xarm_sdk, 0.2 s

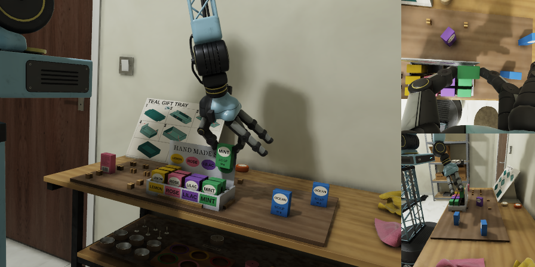R 577 -239 965, 47 2 -88, 13 -99 4, 44, tips 0 -34 175, 30 125 157, 0 33 179, -30 125 157. Base. Camera -335 -731 1155, 83 53 -15, 55 -83 8
arm.set_servo_cartesian([577.3, -238.5, 965.4, 177.3, -28.0, 8.8])
arm.set_gripper_position(244)
arm.move_thumb(0.0, -33.9, 175.2)
arm.move_index(30.3, 125.1, 156.6)
arm.move_middle(0.0, 33.2, 179.3)
arm.move_ring(-30.3, 125.1, 156.6)
base.move(0.0, 0.0, 0.0)

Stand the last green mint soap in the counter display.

arm.set_servo_cartesian([576.0, -238.4, 952.4, 177.1, -28.1, 8.9])
arm.set_gripper_position(162)
arm.move_thumb(0.0, -28.6, 173.9)
arm.move_index(30.3, 125.0, 156.6)
arm.move_middle(0.0, 27.1, 178.3)
arm.move_ring(-30.3, 125.7, 156.1)
